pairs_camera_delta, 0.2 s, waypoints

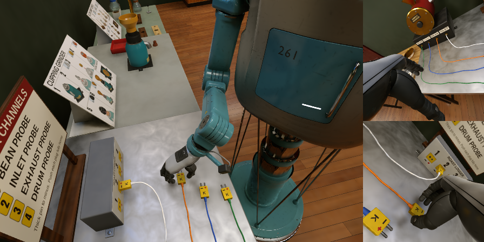R -2 174 629, 8 63 77, -98 19 -6, 37, tips 15 21 125, 21 73 125, 4 74 125. L 237 209 265, 9 69 72, 69 -56 46, 96, tips 15 12 123, 21 -106 124, 4 -106 125. Base. Camera 600, -9 -69 -72

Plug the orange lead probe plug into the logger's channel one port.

R: position x=+1 y=+10 z=+10 rotation rx=-0.2 ry=+0.0 rz=+0.0 grip=-29 thumb thumb_x=+0 thumb_y=+10 thumb_z=+0 index index_x=+0 index_y=-12 index_z=+0 middle middle_x=+0 middle_y=-11 middle_z=+0 | L: position x=-1 y=+0 z=-1 | base forward=+0 left=+0 turn_left=+0.0
